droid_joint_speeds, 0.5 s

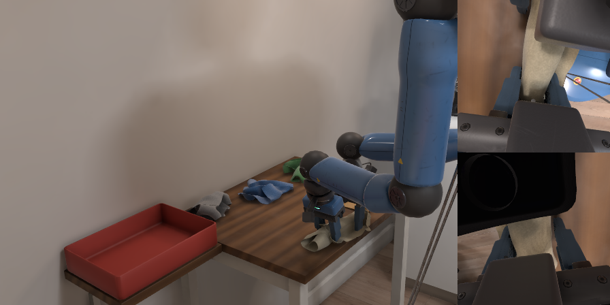R joints -30 -1 90 0 -89 -62, 385 -42 16, 0 0 -100, 100 4 0, 52. L joints -18 -6 94 17 -83 -71, 386 51 21, 2 -30 -95, -100 -4 -1, 34. Torso joints 738. Base. Camera -336 1121 702, 67 -66 -33, -71 -70 -5

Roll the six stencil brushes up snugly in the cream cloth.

[0.00, 0.01, 0.00, 0.00, 0.00, 0.00, 0.55, 0.00, 0.00, 0.00, 0.00, 0.00, 0.00, 0.64, 0.000, 0.000, 0.000, 0.000]
